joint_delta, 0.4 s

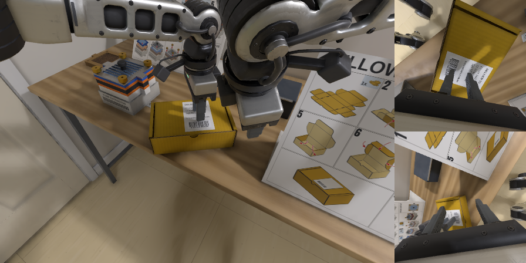R joints 117 28 -99 127 -91 95 4, 375 -107 180, 41 -23 -88, -91 -8 -40, 70. L joints 105 3 -111 72 -70 76 -15, 487 -21 90, 2 0 -100, 98 20 2, 28. Torso joints 335. Base. Head -2 47. Camera 120 -3 408, 68 -3 -73, -4 -100 0

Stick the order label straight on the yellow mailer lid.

R499500498498498500499500 L487501485516489473441500 B500500500
